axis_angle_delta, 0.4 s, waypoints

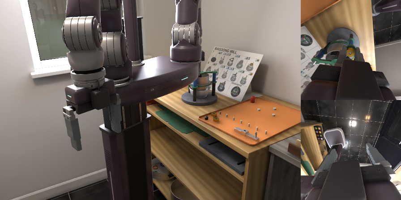R 272 -389 300, 0 0 -100, 0 -100 0, 94. L -103 473 195, 0 2 -100, -70 -72 -2, 27. Base. Camera 727 -634 572, -69 63 -36, 69 73 -5

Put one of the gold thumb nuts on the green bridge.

right position: 0.0 0.0 0.0; rotation: 0.82 0.57 -0.02 0.1
left position: 0.0 0.0 0.0; rotation: -0.64 0.77 0.00 0.5; gripper: 3.8
base: 0.0 0.0 0.0
